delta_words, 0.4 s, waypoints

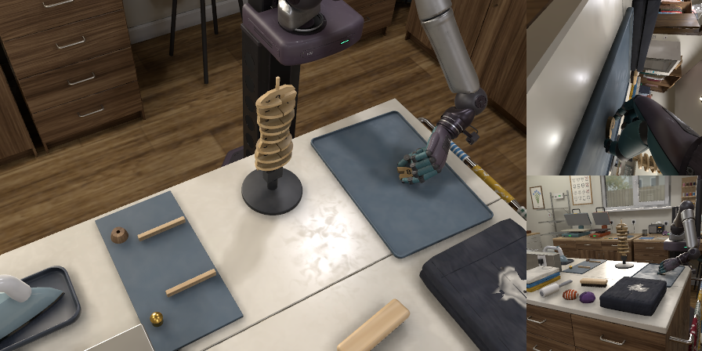R 372 1056 940, -81 58 -2, 2 0 -100, 21, tips 13 23 124, 14 76 125, 6 43 73, -10 40 66, -21 39 59. Base. Camera 1950, 1 75 66, 100 -1 0

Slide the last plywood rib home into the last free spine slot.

R down 3 away 1 tipaway 0 close 18t502512498i502487498m500500495r500500495l501500496 B500500500
